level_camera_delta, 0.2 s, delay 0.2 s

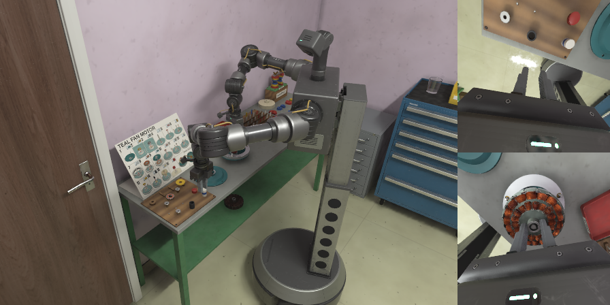R 31 986 1686, 0 100 0, -51 0 86, 26. L -118 988 1212, 1 100 0, 55 0 84, 23. Base. Camera 1121, 0 55 84, 100 0 0

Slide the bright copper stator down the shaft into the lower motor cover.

R500551500500500500489 L500500500 B500500500
